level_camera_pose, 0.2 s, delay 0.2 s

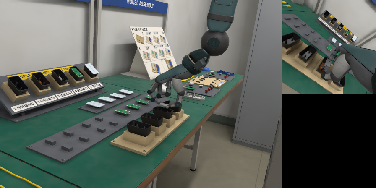R 90 250 755, -5 99 -9, -88 0 47, 16, tips 18 25 107, 18 67 108, 7 45 63. Base. Camera 310, 2 28 96, 100 -8 0
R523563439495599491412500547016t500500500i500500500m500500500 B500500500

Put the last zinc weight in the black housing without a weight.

R523565439495599491412500547001t500508497i501492496
